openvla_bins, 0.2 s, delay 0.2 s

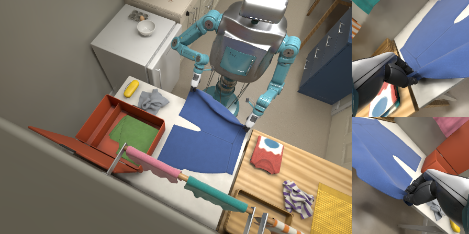R 130 -194 1377, -2 41 91, -44 82 -38, 0, tips 16 38 125, 22 52 126, 5 53 125. L 460 68 1301, -1 41 91, 43 -82 38, 2, tips 15 -38 125, 21 -54 126, 5 -55 125. Base. Camera 1278, 2 -41 -91

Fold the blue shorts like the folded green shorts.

124 128 107 128 128 128 0 128 128 128 128 128 128 128 128 128 125 130 118 128 128 128 0 128 128 128 128 128 128 128 128 128 128 128 128
